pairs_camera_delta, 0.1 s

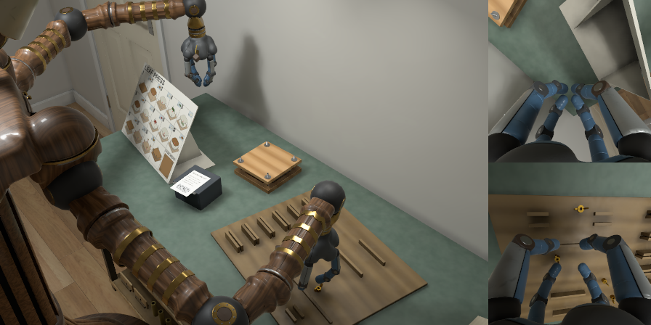R 164 298 1459, -12 76 63, 27 -59 76, 60, tips 0 -40 179, 40 0 178, 0 40 179, -40 0 179. L -154 -304 2002, 5 80 60, -70 45 -55, 16, tips 0 18 179, 18 0 179, 0 -18 178, -18 0 179. Base. Camera 1193, -5 -80 -60

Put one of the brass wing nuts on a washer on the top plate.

R: position x=+0 y=+3 z=+3 grip=-1 index index_x=+0 index_y=+0 index_z=+0 middle middle_x=+0 middle_y=+0 middle_z=+0 ring ring_x=+0 ring_y=+0 ring_z=+0 | L: position x=+0 y=+0 z=+0 rotation rx=-0.1 ry=+0.0 rz=+0.0 grip=+1 thumb thumb_x=+0 thumb_y=+0 thumb_z=+0 index index_x=+0 index_y=+0 index_z=+0 middle middle_x=+0 middle_y=+0 middle_z=+0 ring ring_x=+0 ring_y=+0 ring_z=+0 | base forward=+0 left=+0 turn_left=+0.0
